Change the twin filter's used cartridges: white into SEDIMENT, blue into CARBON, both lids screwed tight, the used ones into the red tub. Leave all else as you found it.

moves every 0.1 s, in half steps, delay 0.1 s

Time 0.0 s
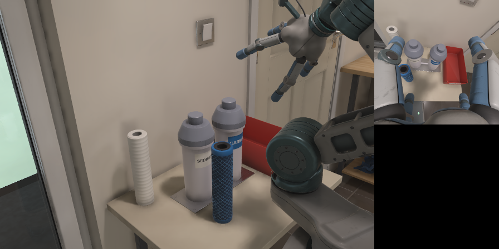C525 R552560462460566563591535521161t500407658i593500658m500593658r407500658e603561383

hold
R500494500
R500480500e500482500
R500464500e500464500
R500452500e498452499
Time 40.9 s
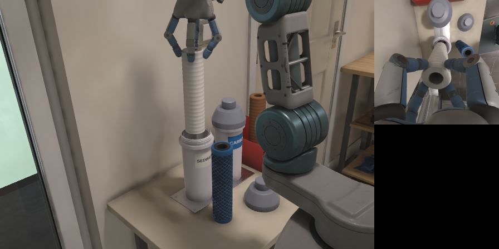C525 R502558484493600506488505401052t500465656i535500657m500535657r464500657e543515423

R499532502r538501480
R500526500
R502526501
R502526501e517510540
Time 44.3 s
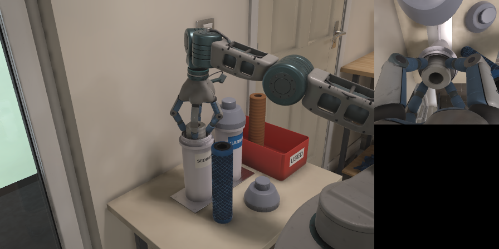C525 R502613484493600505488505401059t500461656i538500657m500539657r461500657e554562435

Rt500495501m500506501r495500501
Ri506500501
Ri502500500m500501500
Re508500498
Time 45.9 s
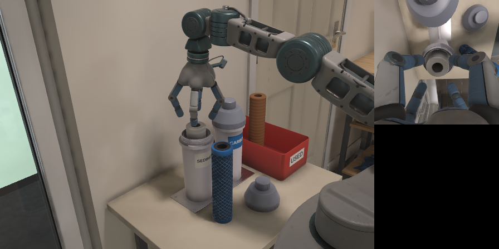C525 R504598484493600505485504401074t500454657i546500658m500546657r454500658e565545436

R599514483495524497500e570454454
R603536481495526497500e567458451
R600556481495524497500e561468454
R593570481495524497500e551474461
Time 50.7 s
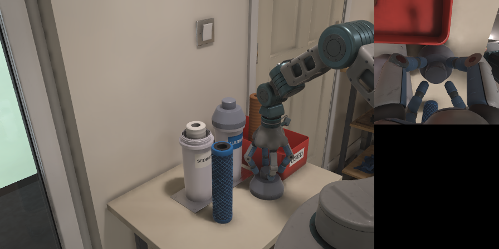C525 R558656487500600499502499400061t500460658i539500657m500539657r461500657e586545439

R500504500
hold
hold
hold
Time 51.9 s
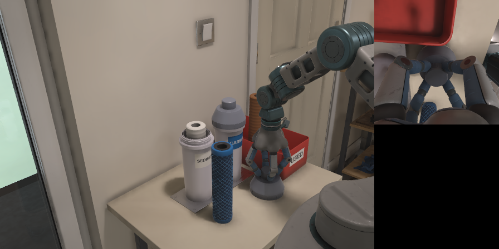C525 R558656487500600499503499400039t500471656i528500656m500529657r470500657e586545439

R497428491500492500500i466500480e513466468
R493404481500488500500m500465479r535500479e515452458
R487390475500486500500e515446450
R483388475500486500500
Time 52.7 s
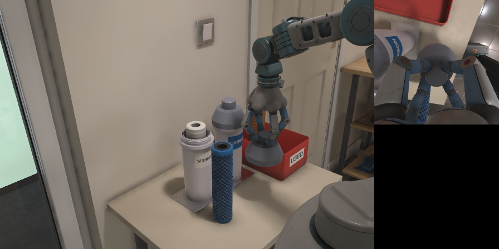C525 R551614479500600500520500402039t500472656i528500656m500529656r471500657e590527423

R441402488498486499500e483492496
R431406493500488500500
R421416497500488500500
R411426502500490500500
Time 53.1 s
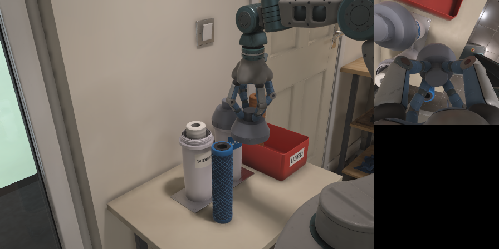C525 R537595477500600500529500404039t500472656i528500656m500529656r471500657e585525424

R401442510498490499500
R395456516498490499500
R391478522500490500500
R390498527502492501500
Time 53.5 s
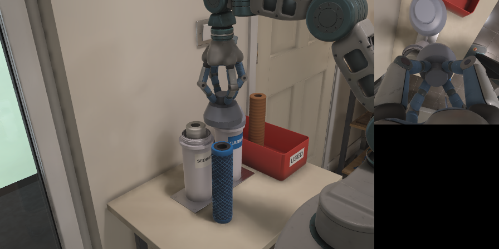C525 R516585481500600500536499407039t500472656i528500656m500529656r471500657e570528435

R408520524500494500500
R439542518500494500500e453536543
R470552509
R495554504
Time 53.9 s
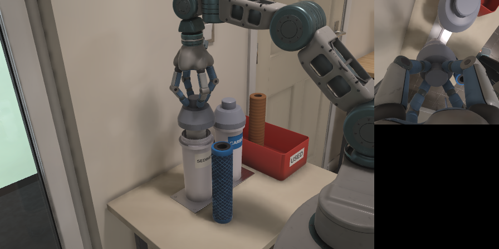C525 R501592485501600500540499408039t500472656i528500656m500529656r471500657e559537444

R501542498
hold
R500504500
Rt500522490m499465479
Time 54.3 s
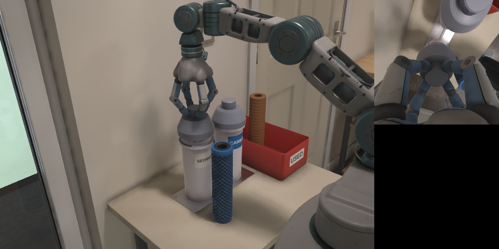C525 R501598485500600500540500408039t500472656i528500656m500529656r471500657e559542444

hold
hold
R502506501
R502512501
R500516500i466499479m499465478r536499478
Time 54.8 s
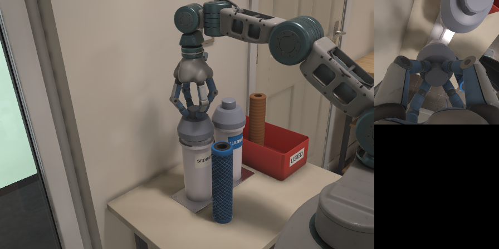C525 R502599485500600500540499408039t500471656i528500656m500529656r471500657e559543444

R500514500500508500500
R500508500500546500500i466499479m499465479r536499478
R500502500502588501500
R500500500502610501500e502504494
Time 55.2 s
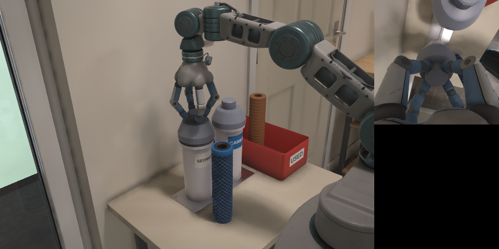C525 R502601485500600500509500400039t500471656i528500656m500529656r471500656e559544442

R499500502500616500500
R499500502500616500500
R499500502500616500500
R499500502500616500500
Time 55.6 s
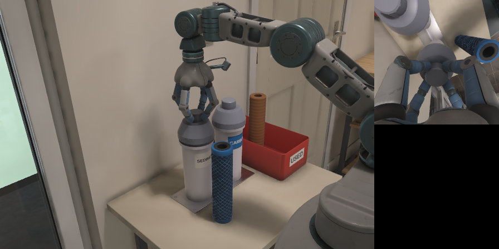C525 R502601485500600500432500426039t500471656i528500656m500529656r471500656e559543441

R499500502500616500500e500496504
R499500502500616500500e504480505
R499500502500616500500
R501500503500614500500
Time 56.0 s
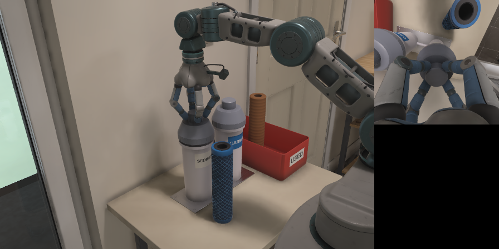C525 R501602485500600500400500501039t500471656i528500656m500529656r471500656e559541441

R501500503500614500500i466499479m499465479r536499478
R501500503500616500500i466499479m499465479r536499478e501486503
R501500503500616500500i466499479m499465479r536499478
R501500503500616500500i466499479m499465479r536499478
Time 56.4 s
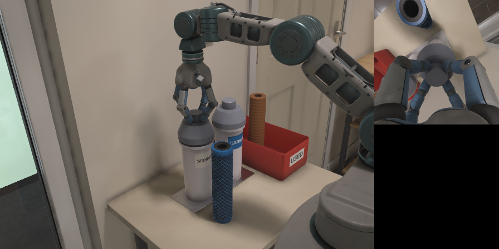C525 R501602485500600500433500574039t500471656i528500656m500529656r471500656e559540441

R502500501500616500500i466499479m499465479r536499478
R502500501500616500500t500522490i466499480m499465479r536499478
R502500501500616500500i466498480m499465479r536499478e499504502
R502500501500616500500i466498480m499465479r536498478
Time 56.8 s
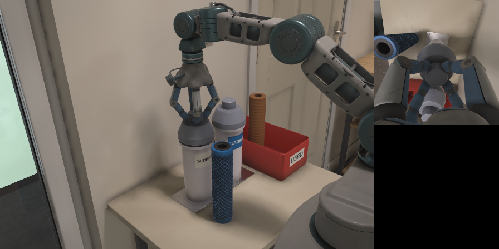C525 R501602485500600500511500599039t500471656i528500656m500529656r471500657e558541441

R502500501500616500500i466498479m499465479r536498478e499504502
R502500501500614500500i466498479m499465479r536498478
R502500501500614500500i466498480m498465479r536498478
R502500501500616500500i466498480m498465479r536498478
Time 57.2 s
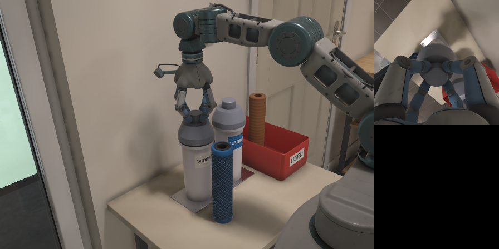C525 R501602485500600500580500559039t500471656i528500656m500529656r471500657e558543441

R502500501500616500500i466498480m498465479r536498478
R500500500502616501500i466498480m498465479r536498478
R500500500502608501500i466498480m498465479r536498478
R500498500501568498500i466498480m498465479r536498478
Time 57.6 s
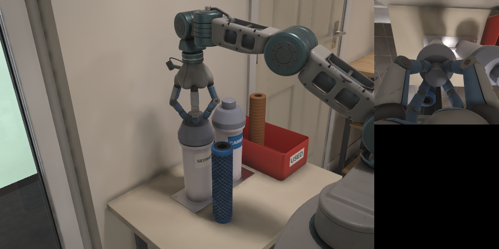C525 R502602485500600500598500481039t500471656i528500656m500529656r471500657e555547439

R500498500i466498480m498465479r536498478
Rt500521490i466498480m498465479r536498478
Ri466498480m498465479r536498478
Ri466498479m498465479r536498478
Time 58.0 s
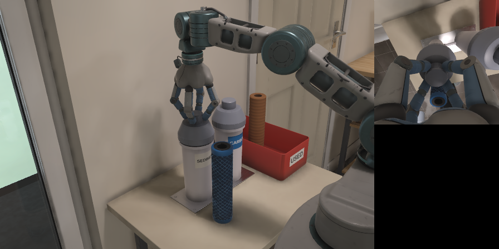C525 R502602485501600500595499470039t500471656i528500656m500529656r471500657e554546439

R500500500500500500500t500511496i482499492m499481492r520499491
Rt500500501i500500501m500499500r501500500
Rt500498500i502500500m500502500r498500500
R500500500t500496500i504500500m500504500r496500500
Rt500494500i506500500m500506500r495500500
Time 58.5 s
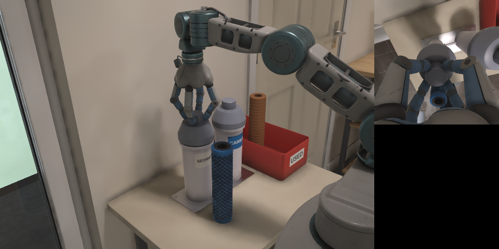C525 R502602485500600500595500470044t500469657i531500657m500531657r468500657e554545439

Rt500494500i507500500m500506500r494500500
Ri505500500r496500500
Rt500498500
R500500500500476500500
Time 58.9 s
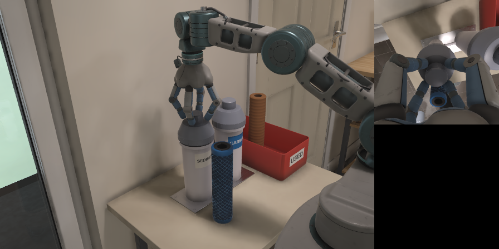C525 R502602485501600500595499470056t500463657i537500657m500537657r463500657e554545439

R500500500500430500500
R500500500499398502500
R500498500499386502500
R500498500499386502500
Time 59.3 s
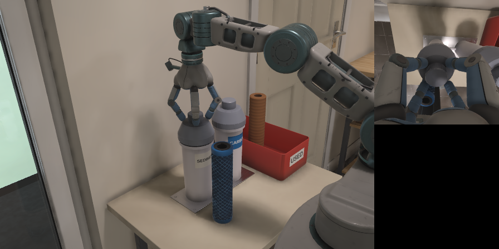C525 R501602485500600500598500522057t500462657i538500657m500538657r462500657e557545440

R500498500500386500500
R502498501500386500500
R499498502500386500500e506458502
R500502500500386500500
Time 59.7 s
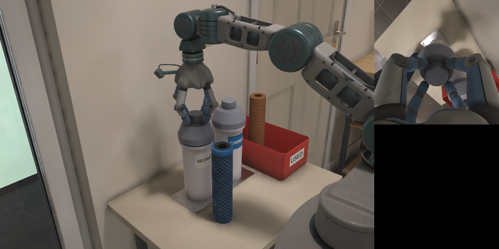C525 R502602485500600500549500587057t500462657i538500657m500538657r462500657e559543441

R499498497500384500500
R503498499500386500500e501498498
R500500500500386500500
R498500499500384500500
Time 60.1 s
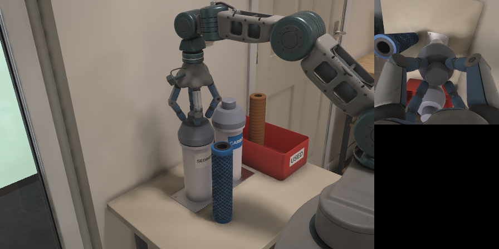C525 R502602485500600500469500595057t500462657i538500657m500538657r462500657e559539441

R498498499500384500500
R502498501500386500500
R500500500500386500500
R498502499500384500500
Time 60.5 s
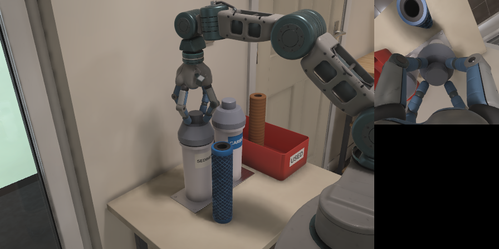C525 R502602485500600500409500541057t500462657i538500657m500538657r462500657e559538441

R498500499500384500500
R500500500500386500500
R500500500500386500500
R500498500500386500500
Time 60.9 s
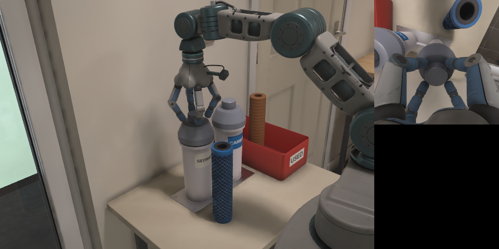C525 R501602485500600500409500459057t500462657i538500657m500538657r462500657e559537441

R500498500500384500500
R500500500500410500500
R500500500500454500500
Re498516496
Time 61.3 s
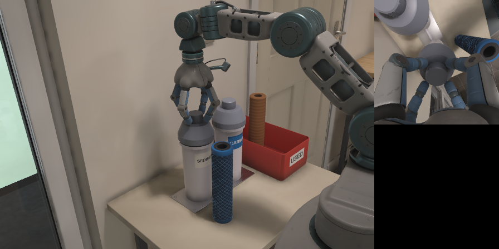C525 R502602485500600499457499410057t500462657i538500657m500538657r462500657e559537442

Re498516496
Re500512496
hold
hold
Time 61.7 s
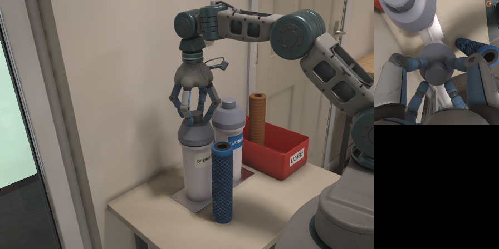C525 R502602485500600500459500409057t500462657i538500657m500538657r462500657e559539441

Rt500505500i495500500m500495500r505500500
Rt500511500i489500500m500489500r511500500
hold
Rt500505498i491500497m500491497r509500497
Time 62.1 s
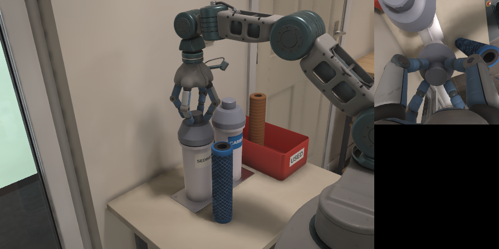C525 R501602485500600500458500409043t500469657i531500657m500531657r469500657e559539441

Rt500513494i479500490m500479490r521500490
Rt500522488i467500481m500467481r533500481
R500498500500506500500t500523488i465500480m500466480r534500480
R500498500500544500500i465500480m500465480r535500480
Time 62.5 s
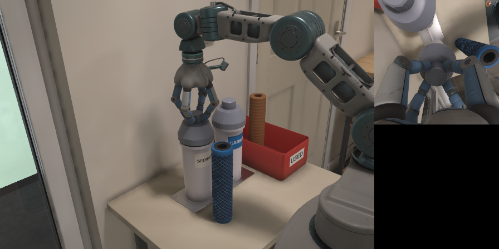C525 R501602485500600499458500409038t500472656i529500656m500529656r472500656e559539442

R500498500502584501500
R500498500502606501500
R500498500500610500500
R500498500500610500500
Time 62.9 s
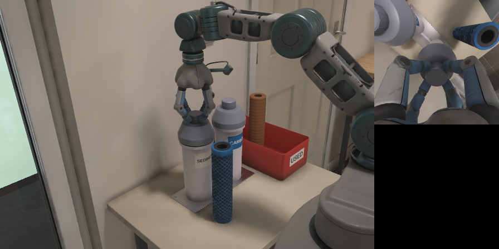C525 R502602485499600500414500448038t500472656i528500656m500528656r472500656e559537441

R500498500500610500500
R500498500500610500500
R500498500500610500500
R500498500500612500500
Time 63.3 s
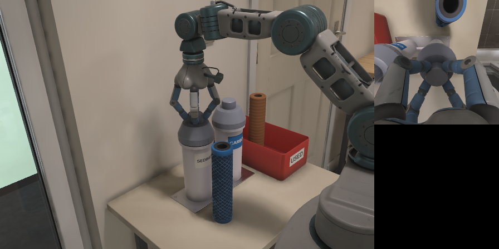C525 R502603485499600500403499525038t500472656i529500656m500528656r472500656e559535441

R500498500500612500500
R500498500498610499500
R500498500498610499500
R500498500500610500500
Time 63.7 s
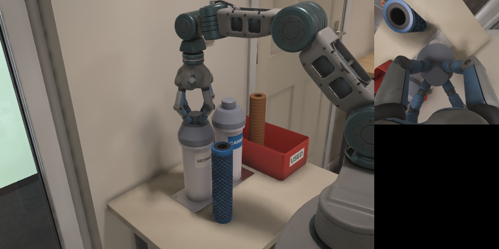C525 R502603485500600500451500587038t500472656i529500656m500528656r472500656e559533441

R500498500501610498500
R500498500500610500500
R500498500500610500500
R500498500500610500500
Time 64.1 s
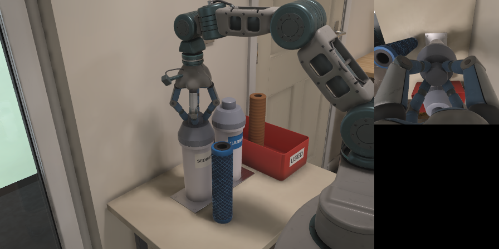C525 R502603485500600500528500596038t500472656i528500656m500528656r472500656e559532441

R500498500500610500500
R500498500500610500500
R500498500500606500500
R500498500500584500500e505546503
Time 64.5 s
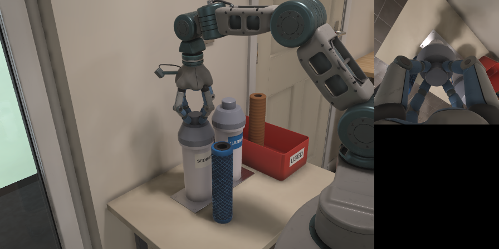C525 R501603485500600500588499548038t500472656i528500656m500529656r472500656e558531441

R500498500500560500500t500522489i465499479m500465479r535499479
R501498498501540503500
R500498500500528500500
R500498500500520500500
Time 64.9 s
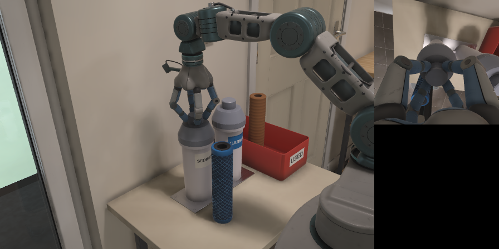C525 R501603485500600500599500513038t500472656i528500656m500529656r472500656e559537441

hold
hold
Rt500517493i473499486m500473486r527499486e504520500
Rt500506498i490500496m500490496r510500496e504520500
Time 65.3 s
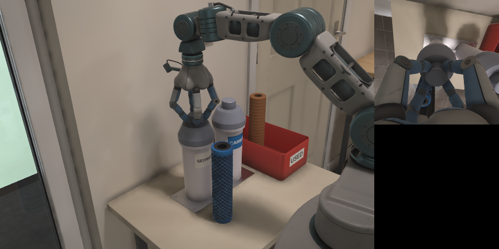C525 R501603485500600500599500512038t500472656i528500656m500529656r472500656e559538441

Rt500499500i501500500m500501500r499500500
Rt500497500i503500500m500503500r497500500
Rt500495500i505500500m500504500r496500500
R500500500500506500500t500493500i507500500m500507500r493500500
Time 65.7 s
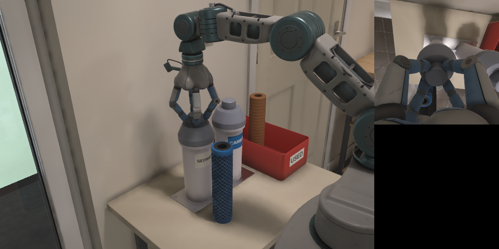C525 R501603485500600500600500508044t500469656i531500657m500532657r468500657e559539441

Rt500494501
Ri504500501m500504501r496500501
R501496498
R500474500
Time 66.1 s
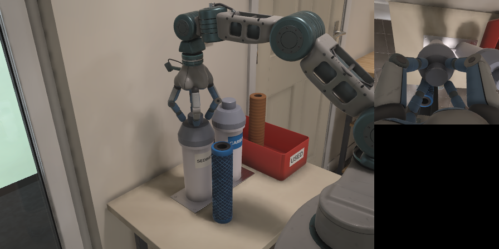C525 R501603485500600500600500506057t500462657i538500657m500538657r462500657e559539441

R506452506500504500500
R528448527500516500500e505494510
R553460551500530500500
R574474569500536500500
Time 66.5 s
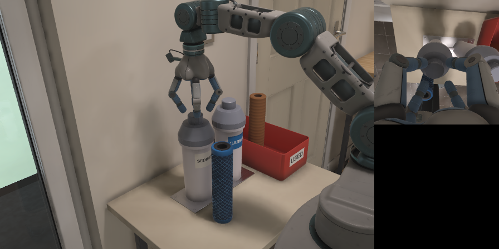C525 R505594488500600500600500498057t500462657i538500658m500538657r462500658e561537442

R582488576500536500500
R584502576498534499500
R582514572500530500500
R562532552501522498500
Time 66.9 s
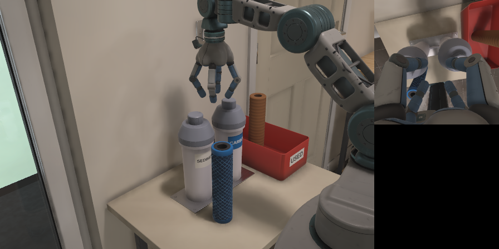C525 R522592504500600500596500472057t500462657i538500658m500538657r462500658e567538449

R537544531501514498500
R516546513
R505542503500502500500
R501526498
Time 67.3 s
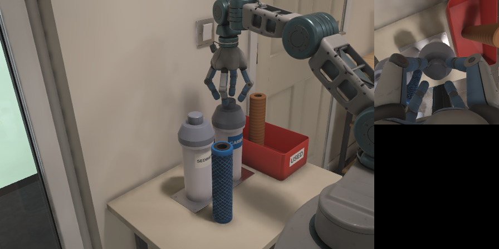C525 R529601510501600500593499464057t500462657i538500658m500538657r462500658e570544451

R498510499
hold
hold
hold
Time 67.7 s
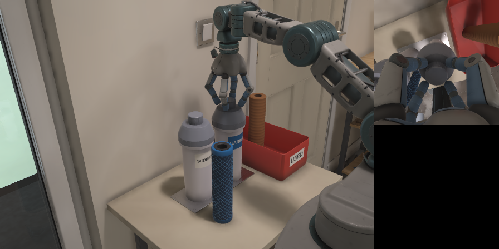C525 R529603510500600500593500464057t500462657i538500658m500538657r462500658e570546451

Rt500511500i488500500m500488500r512500500
hold
Rt500502500i495500499m500495499r505500499
Rt500508495i485500493m500486493r514500493
Rt500518491i472500485m500474486r527500485
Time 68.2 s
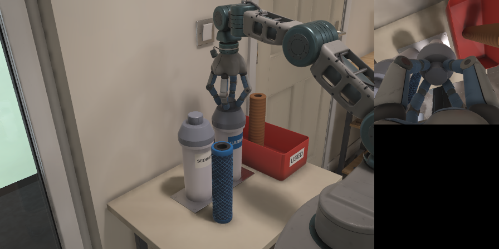C525 R529603510500600500593500464044t500468658i531500658m500530657r469500658e570546451

Rt500522489i467500481m500469482r533500481
R500498500500476500500t500523489i465500479m500467481r534500480
R500496500500430500500r534500480e502500501
R500496500500396500500
